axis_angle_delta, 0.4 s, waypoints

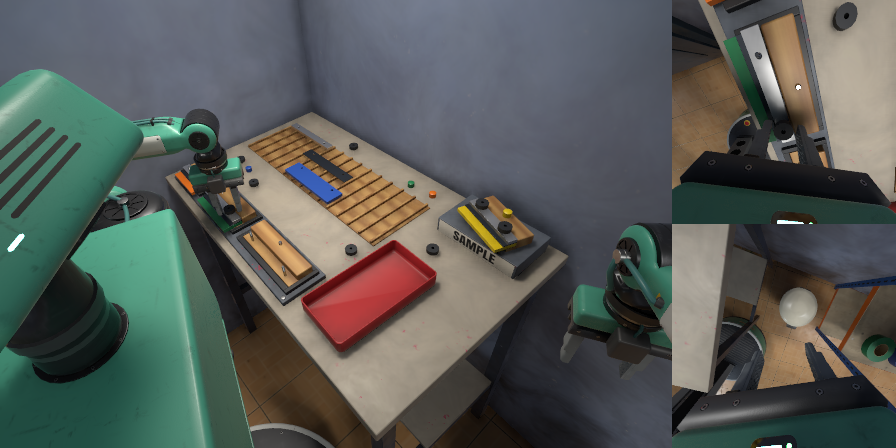R 604 -151 120, 0 -1 -100, 70 -71 1, 61. L 208 510 58, 0 -1 -100, 98 -22 0, 36. Base. Camera 216 -269 652, 23 69 -68, 92 -39 -9

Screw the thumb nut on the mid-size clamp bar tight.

right position: 0.0 0.0 0.0
left position: 0.0 0.0 0.0; rotation: 0.00 0.00 1.00 51.1
base: 0.0 0.0 0.0
